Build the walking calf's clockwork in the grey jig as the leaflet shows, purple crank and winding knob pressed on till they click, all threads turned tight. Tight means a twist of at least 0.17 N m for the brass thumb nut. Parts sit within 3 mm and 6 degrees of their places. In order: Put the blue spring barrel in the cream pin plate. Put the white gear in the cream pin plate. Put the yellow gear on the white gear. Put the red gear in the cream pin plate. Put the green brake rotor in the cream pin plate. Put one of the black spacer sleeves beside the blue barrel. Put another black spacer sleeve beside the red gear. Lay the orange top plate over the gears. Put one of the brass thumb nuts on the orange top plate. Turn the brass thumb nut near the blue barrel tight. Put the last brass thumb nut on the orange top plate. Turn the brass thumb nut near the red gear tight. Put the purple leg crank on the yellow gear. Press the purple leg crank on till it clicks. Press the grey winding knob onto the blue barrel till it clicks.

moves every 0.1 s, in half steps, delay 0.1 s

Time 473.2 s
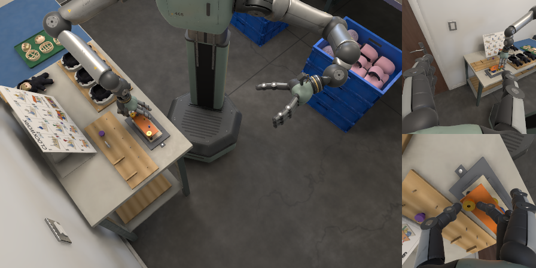C565 R415824428501600501600499508032t500474645i523588640m500524647r477588640e362720467 L556727384408525470471510595126t500576645i523426647m500426647r477426647e631738477

R498484502i500512491r500513491
R498462502i500509493m500501500r500508494
R486444496496494498500t500498500m500502500r500505496
R468440489492484496500
R449458482486476492500
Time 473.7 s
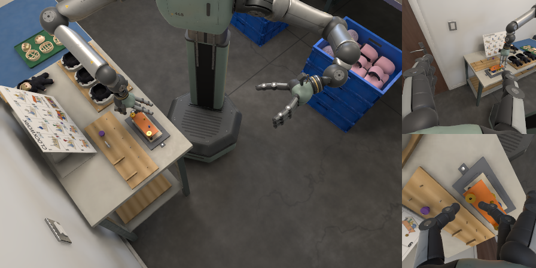C565 R413815427502600499599499512036t500473645i523601630m500526647r477602630e360716469 L556727384408525470471510595126t500576645i523426647m500426647r477426647e631738477

R439488478484472491500i500501499
R431508472484470491500
R433516472484468491500
R431516472482468489500
R431516472482468489500
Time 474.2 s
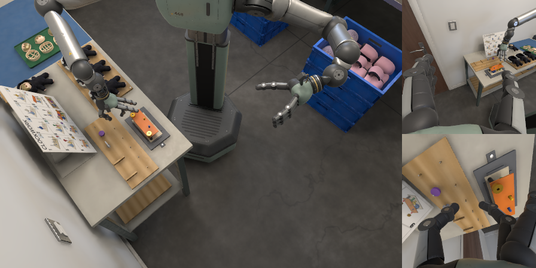C565 R395815418514598485591493541038t500471645i523602629m500527647r477602630e353712488 L555727384408525470471510595126t500576645i523426647m500426647r477426647e631738477

R431516472480468491500e493492528
R433516472480468491500e496496514
R437526474484470491500
R445546478486474492500
R463556485490482496500
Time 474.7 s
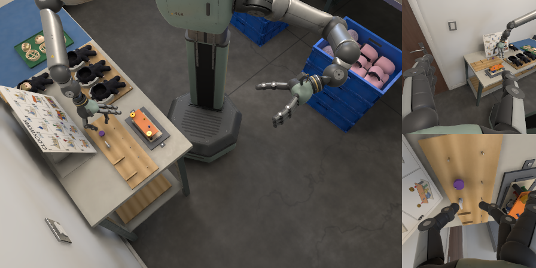C565 R378822410529593476575494566038t500471645i523603629m500527647r477602630e353714490 L555727385408525470471511595126t500576645i523426647m500426647r477426647e631738477

R486550494494492498500
R498534502
R502514504
hold
hold
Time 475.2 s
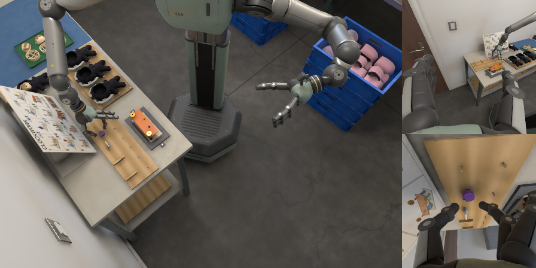C565 R376830409531592475572494569038t500471645i523603629m500527647r477602630e354717487 L555727385408525470471511595126t500576645i523426647m500426647r477426647e631738477

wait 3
R500498502
hold
hold
R502514502
R502528502502498500500
R502532502
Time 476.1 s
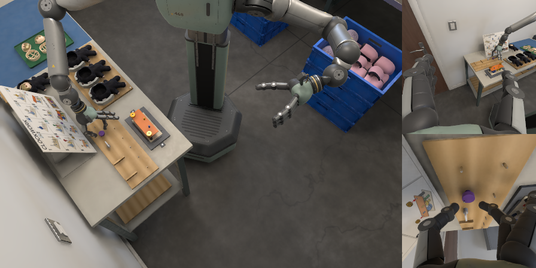C565 R377833409531592476572494569038t500471645i523603629m500527647r477602630e354719486 L555727385408525470471511595126t500576645i523426647m500426647r477426647e631738477

R502524500t500501500m500498500
R500514502t500505500m500495500
Rm500495500
Rt500505500m500495500
Rt500505500m500495500
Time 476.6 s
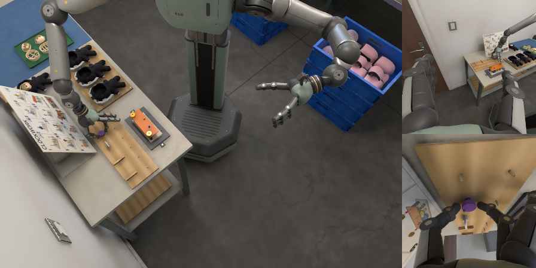C565 R377837409531592476572494569030t500475645i523603629m500523647r477602630e355721484 L555727384408525470471511595126t500576645i523426647m500426647r477426647e631738477

Rt500505500m500495500
Rt500505500m500495500
Rt500502499i500499501m500495498
Rt500507497i500496504m500487495r500498502
R500496502t500511496i500494505m500480492r500494505
R500484502t500512495i500494505r500493506
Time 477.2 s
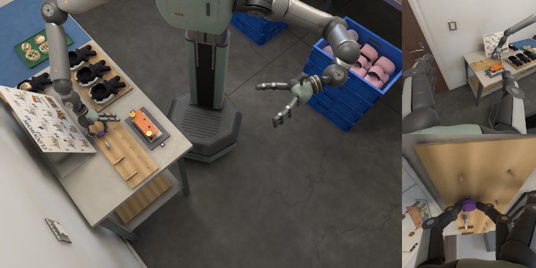C565 R377837409531592476572494569024t500478645i523602630m500519647r477602630e355721484 L555727384408525470471510595126t500576645i523426647m500426647r477426647e631738477

R502466502500502500500t500513496i500494505m500481493r500493505
R506446504500506500500i500494505r500494505
R512432506500512500500i500493505r500493505
R524440509500524500500r500493504
R534456511500534500500
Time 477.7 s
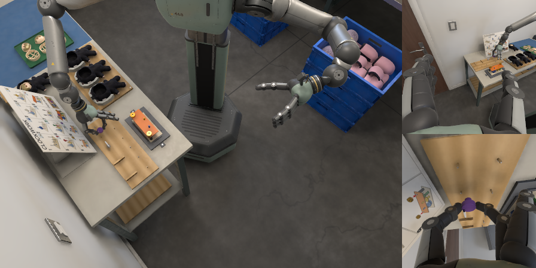C565 R378826410529592475575494566022t500479645i523592638m500518646r477592638e353716490 L555727384408525470471510595126t500576645i523426647m500426647r477426647e631738477

R538472513500538500500i500496503r500495503
R538482513500538500500i500495503r500493504
R538488511500538500500
R538488511500540498500i500499500r500496502
R538488513500540498500i500499500r500498501e500496498
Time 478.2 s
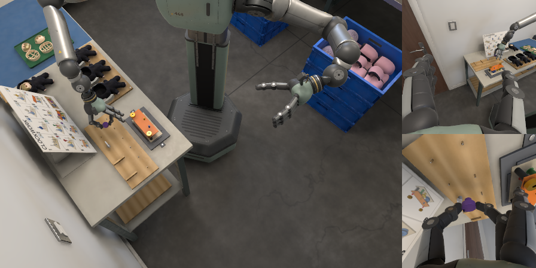C565 R389818412517592466594494533022t500479645i523585643m500518646r477582644e351714498 L555727384408525470471510595126t500576645i523426647m500426647r477426647e631738477

R538488513500538500500i500498501r500498501
R538488511500538500500i500496502
R538490513500538500500
R538490513500538500500
R538490511500538500500i500497501
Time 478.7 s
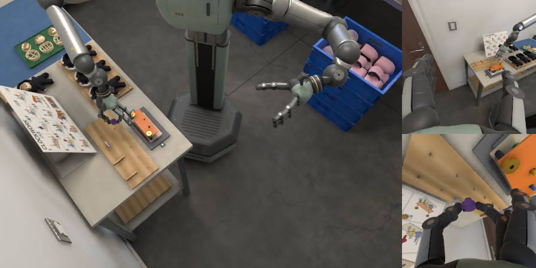C565 R399816415504592462600494497022t500479645i523582644m500518646r477580645e352715494 L556727384408525470471510595126t500576645i523426647m500426647r477426647e631738477

R538490511500540500500
R540490511500540500500
R540492513502540500500i500498501
R540492513502540500500
R540490511500540500500
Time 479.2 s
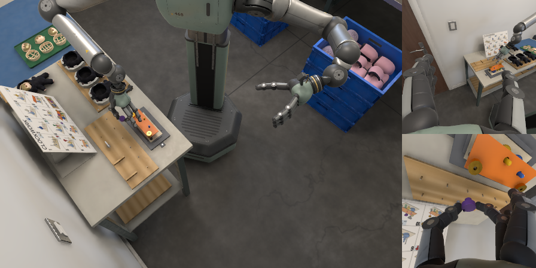C565 R408813418491592463593494464022t500479645i523579645m500518646r477579645e355719483 L556727384408525470471510595126t500576645i523426647m500426647r477426647e631738477

R540490511500540498500e543500407
R538490511502540498500e553480394
R540488511502540500500e564468384
R538490511500540502500e572468390
R538490511500540500500e579460401
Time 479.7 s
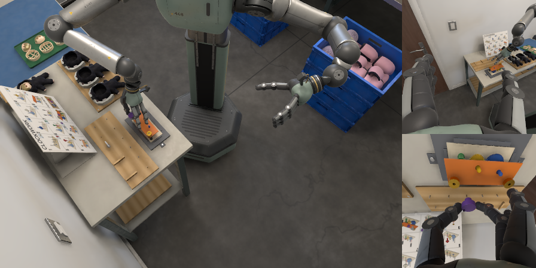C565 R419811421480593469574494434022t500479645i523577645m500518646r477579645e368717457 L556727384408525469471510595126t500576645i523426647m500426647r477426647e631738477

R538494511500542500500e585450405
R536498511502540500500e585456421
R532510511502536500500e576478441
R526526511500528500500e561492456
R514536508500516500500e547498470
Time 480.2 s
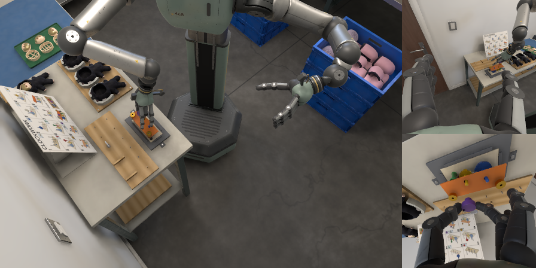C565 R428811423469593478547495412022t500479645i523577645m500518646r477579645e389707435 L556727384408525470471510595126t500576645i523426647m500426647r477426647e631738477

R504536502e527496481
R500522502e516494489
R498506502e510488494
Re506488496
hold
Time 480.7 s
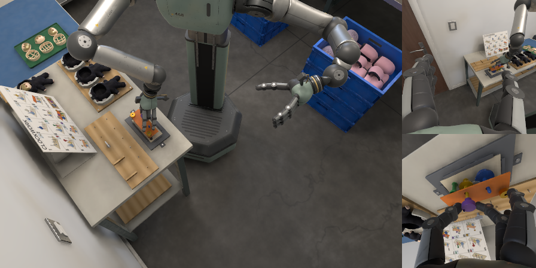C565 R430818424467593481540495409022t500479645i523577645m500518646r477579645e398705430 L556727384408525470471511595126t500576645i523426647m500426647r477426647e631738477

R500500502
hold
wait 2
R496504502
R492508502
R492510502
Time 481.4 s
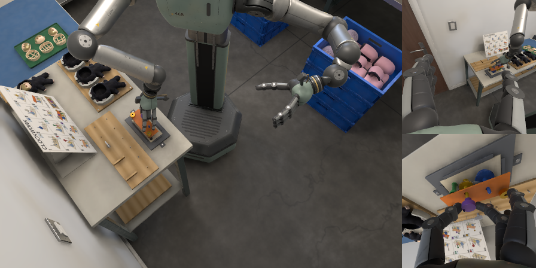C565 R430818423468593481540495409022t500479645i523577645m500518646r477579645e397706430 L556727384408525470471510595126t500576645i523426647m500426647r477426647e631738477

R496510502
R498506502
R500502502500498502500
hold
R498500504498502500500
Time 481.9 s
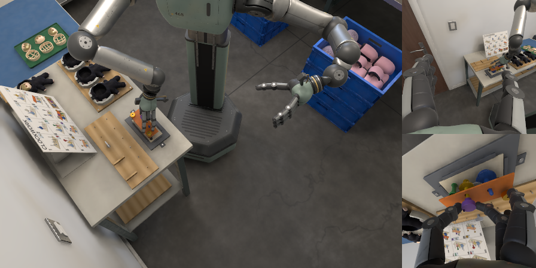C565 R429820423467592481541495409022t500479645i523577645m500518646r477579645e398707430 L556727384408525470471510595126t500576645i523426647m500426647r477426647e631738477

hold
R498498502500500500500
hold
hold
hold
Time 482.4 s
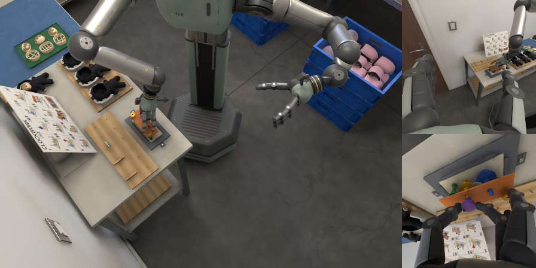C565 R429820423467592481540495409022t500479645i523577645m500518646r477579645e398707430 L556727384408525470471510595126t500576645i523426647m500426647r477426647e631738477

R498506504
R498512504502498498500t500509497m500486495
Rt500503499m500495499
Rt500499500m500501500
hold
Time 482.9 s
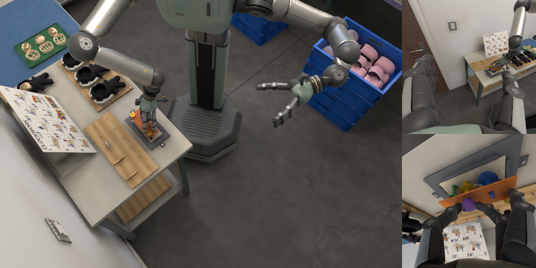C565 R429822424468593481541496409024t500478645i523577645m500520647r477579645e397708430 L556727384408525470471510595126t500576645i523426647m500426647r477426647e631738477

R500496502t500499500
R500482502t500499500m500500499
R496466506t500497500m500502500
R491470520t500494500i500508496m500506500r500508496
R487484534i500514492r500513492
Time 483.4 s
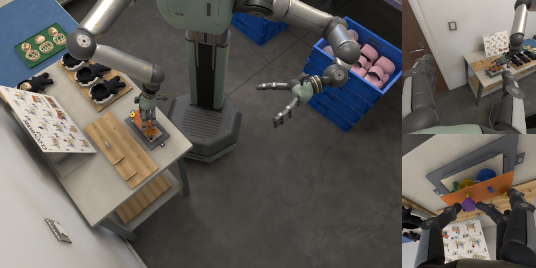C565 R429817424468593481541496409028t500476645i523578645m500522647r477580645e396706431 L556727384408525470471510595126t500576645i523426647m500426647r477426647e631738477

R487504530t500497500i500517490m500504500r500513492
R491518520i500513491m500501500r500512492
R494522510i500511492r500512491
R498518504i500509493
R500516502e508506496
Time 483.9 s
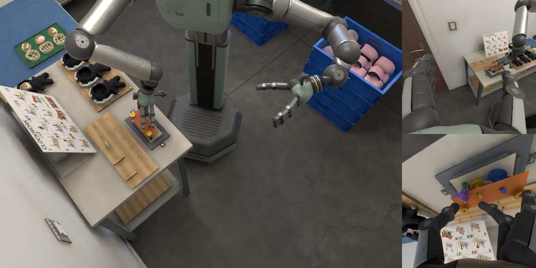C565 R427821429468593481541496409037t500472645i523599632m500526647r477600632e394708432 L556727384408525470471510595126t500576645i523426647m500426647r477426647e631738477

R500512502r500503498e512506498
R498512504
R498516504m500502501
R498516506502500500500
Rm500503503
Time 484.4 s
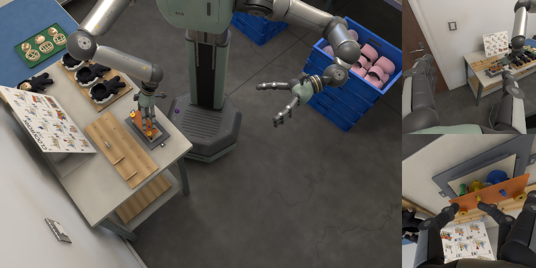C565 R427822429468592479541494409034t500472645i523602630m500524644r477602629e395709432 L556727385408525470471510595126t500576645i523426647m500426647r477426647e631738477

Rm500504504
hold
Rm500505504
R496520508m500506505
R496528508
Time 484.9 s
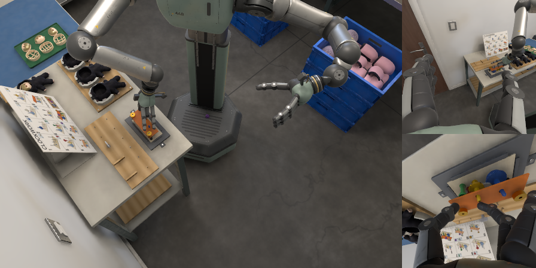C565 R427822429468592479541494409034t500472645i523602630m500523644r477602629e395709432 L556727385408525470471510595126t500576645i523426647m500426647r477426647e631738477

R496532508m500507505
Rm500509506
R496532510
Rm500511507
Rm500512508
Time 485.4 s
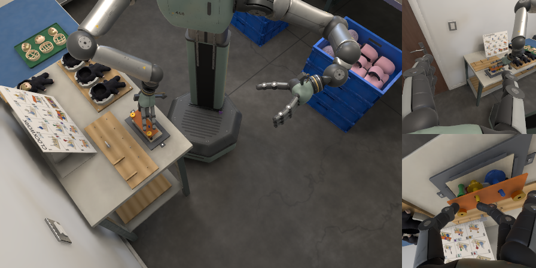C565 R427822428468592477541492409033t500472645i523602630m500522643r477602629e395709432 L556727385408525470471511595126t500576645i523426647m500426647r477426647e631737477

R496528512m500513508
R496512512m500514508
R496492510m500515508
R500478500m500514506
R502468488m500503500
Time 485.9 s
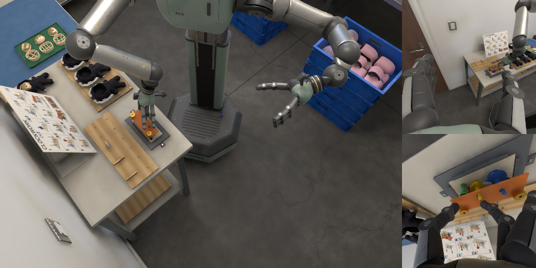C565 R427821429468593480541494409044t500472645i523602630m500534651r477602629e394708432 L556727384408525470471510595126t500576645i523426647m500426647r477426647e631738477

R511476480m500492496
R515500473m500490495
R509522480
R502534492t500501500m500494498e510522496
R498526500t500505500m500494500e508516498
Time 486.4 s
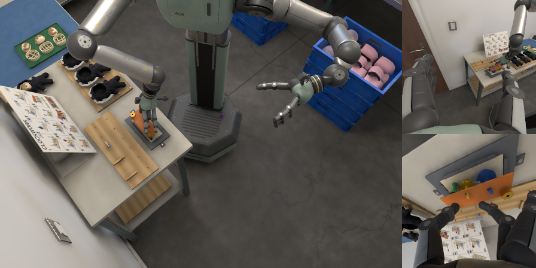C565 R430821424467593481541496409036t500472645i523602630m500526647r477602629e397708430 L556727384408525469471510595126t500576645i523426647m500426647r477426647e631738477

Rm500495500e504502498
Rt500505500m500495500
Rt500505500m500495500
Rt500505500m500495500
Rt500505500m500495500
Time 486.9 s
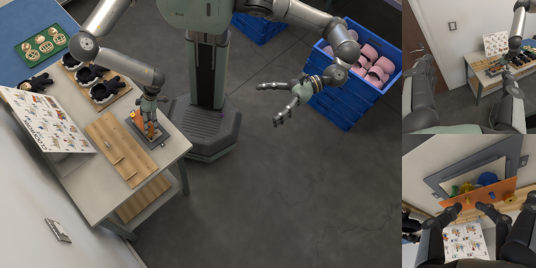C565 R429822424467593481541496409022t500479645i523602630m500518647r477602629e398708430 L556727385408525470471510595126t500576645i523426647m500426647r477426647e631738477

R498498502t500505500m500495500
R498494502t500505500m500495500
Rt500505500m500495500
Rt500505500m500495500
Rt500505500m500495500
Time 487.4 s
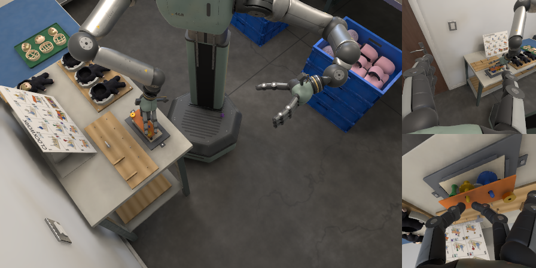C565 R429821423467593481541496409008t500486645i523602630m500511647r477602629e398708430 L556727384408525470471510595126t500576645i523426647m500426647r477426647e631738477

Rt500505500m500494500
Rt500505500m500494500
Rt500505500
Rt500505500
Rt500504499m500493497r500499501
Rt500504498i500496503r500495504
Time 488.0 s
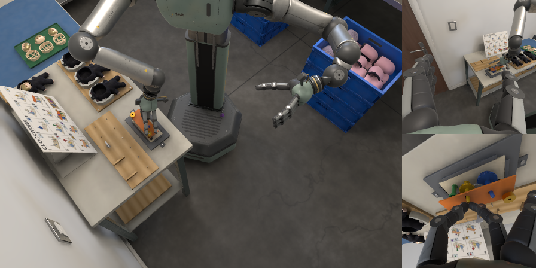C565 R429822423467593481541496409000t500491645i523602630m500506648r477602629e398708430 L556727384408525470471510595126t500576645i523426647m500426647r477426647e631738477

Ri500495504m500494497
Ri500494505m500494497r500494505
Ri500494504m500493497r500495504
R498488502i500495504r500495504 L500504508502502496500
R498470502i500496503r500496503 L507512516506504492500
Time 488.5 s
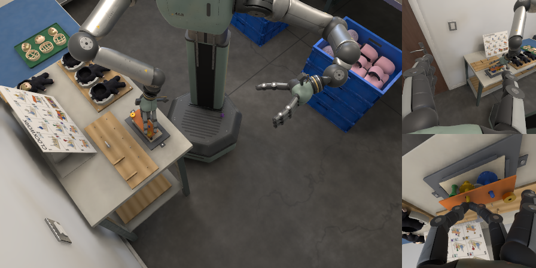C565 R429821424467593481541496409000t500492645i523595635m500505647r477595635e398708430 L556727385408526470471510595126t500576645i523426647m500426647r477426647e631738477

R498450506500496500500t500501499i500499501m500497498r500498501 L513522526510508486500
R498430508498488500500t500492500i500503497m500507500r500503498e498430502 L517536537515512477500
R498426510498478500500t500483500i500508493m500519500r500508493e502414504 L521544545519514473500e518446497
R498436514500470500500t500480500i500509492m500521500r500509493e490432512 L523546545519514473500e520436495
R499450516500468500500t500485500i500506496e477456519 L521546545521514471500e518436491
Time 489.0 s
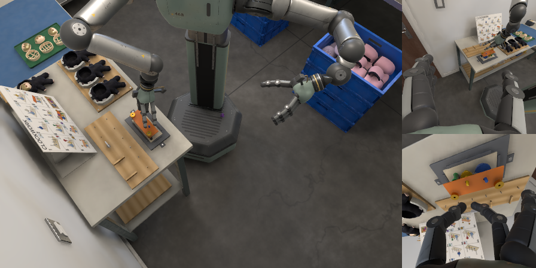C565 R429806425470592476552495415015t500483645i523597633m500515647r477597633e396694431 L561737393412545483481502598126t500576645i523426647m500426647r477426647e634730477

R497458516500466500500t500492500i500504497r500504497e471464523 L519546545521514469500e515438483
R494462514500466500500 L519546543519514471500e509452480
R496464514500468500500 L519544541519514473500e507452476
R498468512500474500500i500502498 L517538537517512475500e505450482
R498476510500482498500 L513528530511510482500e504456488
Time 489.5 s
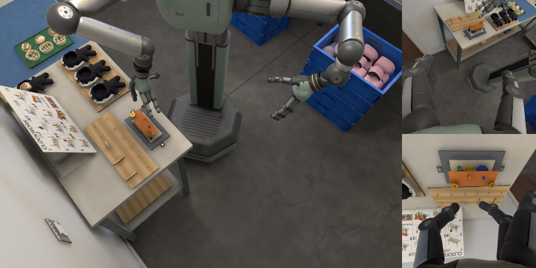C565 R429795428479593468576495435038t500472645i523600632m500527647r477603629e389683437 L567750405426567504493486599126t500576645i523426647m500426647r477426647e637716474

R500486506500488498500 L509518520508506490500e504468490
R498494504 L502506508504502496500
hold
L498498502
hold
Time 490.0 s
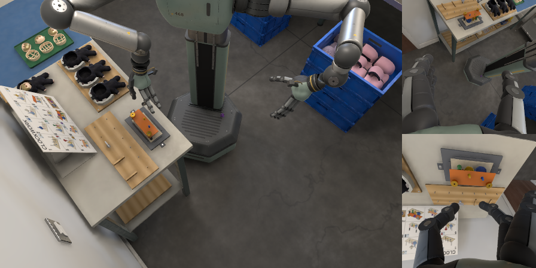C565 R429792429482593467580494440038t500472645i523601631m500527647r477603629e385681441 L569754408431571510495482598126t500576645i523426647m500426647r477426647e638709472

Li500498499r500498499
Li500491496r500491496
Li500483491r500483491
Li500481489r500481489
Li500480487r500480487
Li500486490r500486490
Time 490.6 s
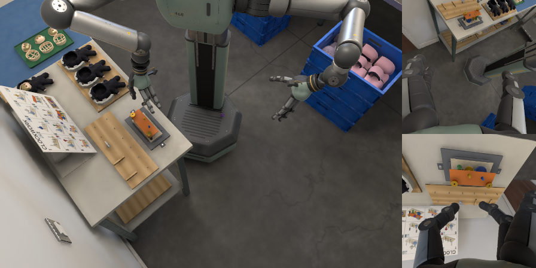C565 R429792429482593467580494440038t500472645i523601631m500527647r477603629e385681441 L569754408431571510495482598126t500576645i523412639m500426647r477412639e638709473

hold
hold
Li500498498r500498498
R492500502498496502500 L498508510t500496500i500498498m500504500r500498498
R480502501494490502500e465522523 L499526520498502498500t500493500m500507500e498518514
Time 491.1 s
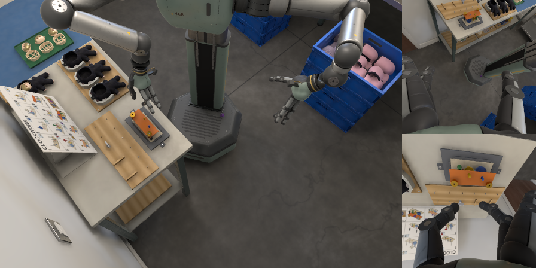C565 R429792429482593467581494441038t500472645i523601631m500527647r477603629e384681441 L569755408431571510495482598126t500575645i523399631m500427647r477399631e638709473

R480506501494486500500e424574553 L499536528t500490500m500510500e499522518
R474506501494484500500e401626581 L497538530498502498500t500490500m500510500e499526520
R466506501492486502500e413626591 L495536530t500491500i500498498m500510500r500498498e499524520
R464504499492488502500e435592590 L497534526498502500500t500492500m500510500
R470504499492488502500e451566588 L501538526498502500500t500494500m500511500
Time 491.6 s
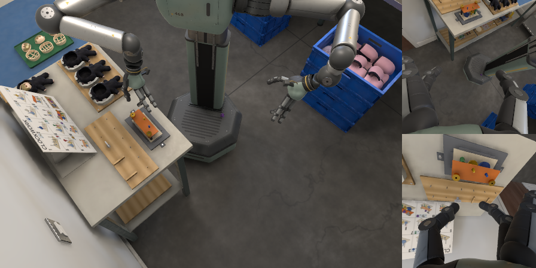C565 R422794428486591460587492452038t500472645i523601631m500527647r477603629e366702457 L568764415432572510497483599104t500562646i523400631m500441647r477400631e638715478

R470506499490484502500e451540604 L501548532498502498500t500494500m500511500
R462506497490478502500e444522636 L501558540498504498500t500494499m500511500
R454506498488476502500e453504656 L499562544498504498500t500493499m500511500
R452508498486474502500 L498564546496504498500t500492499m500511500e491528536
R452506496486474502500 L498566548t500491500m500512500e489534536
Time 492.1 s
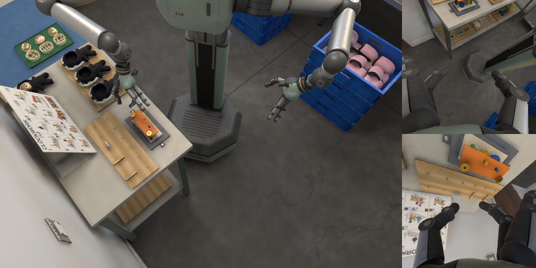C565 R411796426493586449595491471038t500472645i523601631m500527647r477603629e351711496 L569781425433573511500485599076t500552645i523400631m500459647r477400631e636720489

R450506494486472502500 L498572548496504498500t500491500m500511500
R446508492484468501500 L502582552496504496500t500491500m500505500
R440508490482466501500 L502590558498504496500t500491500m500504500
R436508490480466503500 L500592562496504498500t500491500e481532543
R436510492480466503500 L498592562496504498500t500490500e477538545
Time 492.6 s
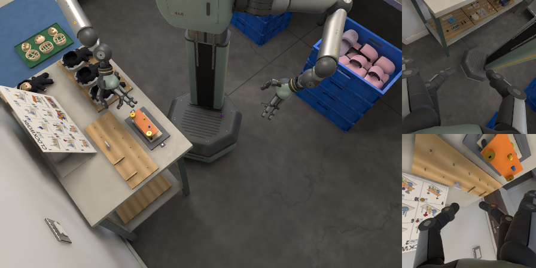C565 R396798424506578438600492500038t500472645i523601631m500527647r477603629e352706524 L568804440434574511504488599054t500540645i523400631m500469647r477400631e633727499

R440510494482466503500 L500590560496504496500t500497500m500506499
R446508494486470504500 L500590560496506496500t500484497i500500499m500526492r500500499
R460508495488476502500 L500594562496506498500t500498500i500498498m500500499r500498498
R474504497492486500500 L502592560496504498500t500497500i500496496m500494501r500496496e469542539
R490502500496494500500 L500590560496504496500i500497498r500497498e463548539
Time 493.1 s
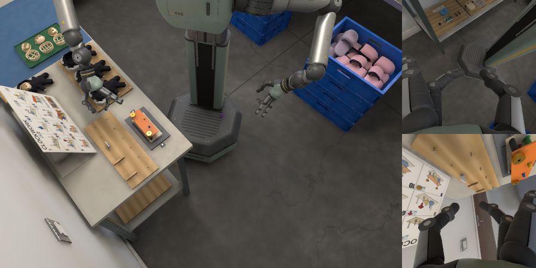C565 R383801422521571432597495524038t500472645i523601631m500527647r477603629e353703529 L568829456436576511508492599037t500531645i523401633m500476645r477401633e627735509

L498590562496504496500e469538529
L498590562496506496500i500496497r500496497
L494588562496506498500
L490586562496504498500
R500498500 L484586567496504496500
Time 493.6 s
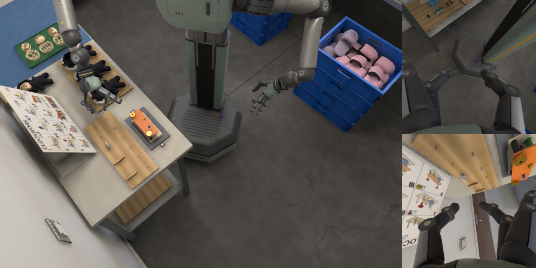C565 R383801422521570432597495525038t500472645i523601631m500527647r477603629e353703529 L567852471437577512512495599043t500531645i523398630m500471646r477398630e620743514

L478582565496506496500
L470580569496506496500
L464574569496506496500
L456570571496504496500
L450568574496504498500
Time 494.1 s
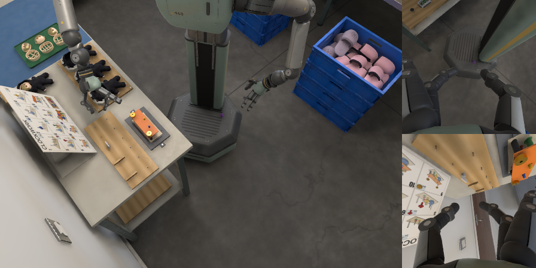C565 R383801422521570432597495525038t500472645i523601631m500527647r477603629e353703529 L557875491440579512517498598043t500531645i523398630m500471646r477398630e608754520

L446562570496506498500
L446558568496506496500
L452552562496504496500
L464540547498504498500
L477526531
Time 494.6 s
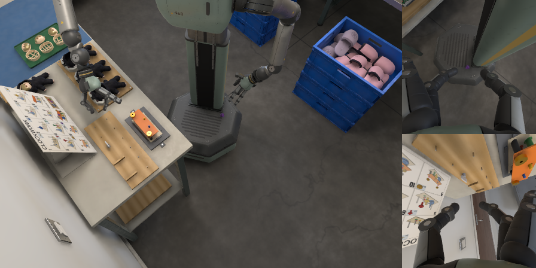C565 R383801422521570432597495525038t500472645i523601631m500527647r477603629e353703529 L544890508442581512522501598043t500531645i523399630m500471646r477398630e596762524

L490512514
hold
hold
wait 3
R504498498
hold
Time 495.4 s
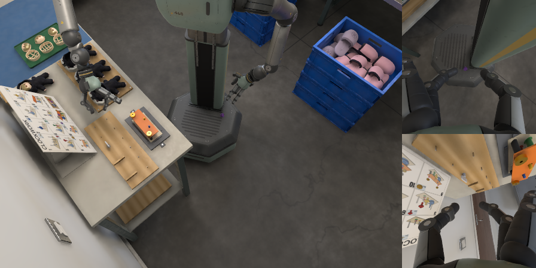C565 R383801422521570432597495525038t500472645i523601631m500527647r477603629e353704529 L543892510443581512522501598043t500531645i523399630m500471646r477398630e595763524

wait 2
L502500500
L502502500
Re500506504 L502504500e500504504
L500508500e500508504
Re502510508 L500512500e500512504
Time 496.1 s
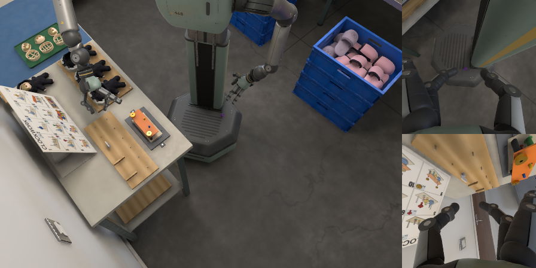C565 R383801422521570432597495525038t500472645i523601631m500527647r477603629e353705530 L543893510443581512522501598043t500531645i523399630m500471646r477398630e595764524

R502496500 L502514500e500514502
Re502514510 L502518500e500516500
Re502516512 L502520500e500520500
Re504518512 L500524500e500524500
Re504520514 L500526500e500526502
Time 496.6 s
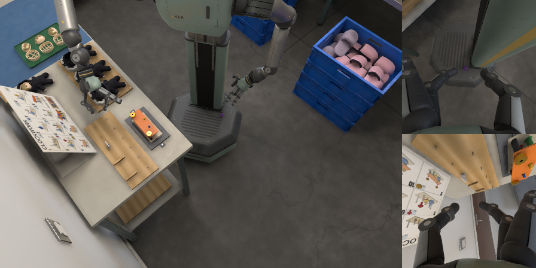C565 R383801422521570432597495525038t500472645i523601631m500527647r477603629e353708533 L543898510443581512522501598043t500531645i523399630m500471646r477398630e595770524

Re504522514 L502528500e500528500
Re505524516 L502530500e500530500
Re505526516 L500534500e500534500
R502498500e507530516 L500536500e500536502
Re507532518 L502538500e502536502
